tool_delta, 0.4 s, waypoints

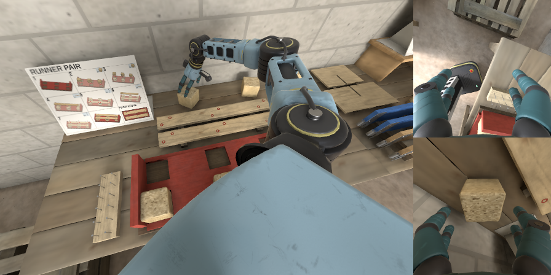R -89 500 635, -30 94 16, -47 0 -89, 106, tips 19 -61 131, 19 61 131, -19 61 131, -19 -61 131. L -459 427 -145, 0 100 0, -54 0 84, 103, tips 19 59 131, 19 -59 131, -19 -59 131, -19 59 131. Base. Head -48 57. Camera 585, 0 84 54, 100 0 0

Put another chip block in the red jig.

R516503559500500500499i500500500m500500500r500500500 L500500500500500500499t500501500i500500500m500499500r500500500 B500500500
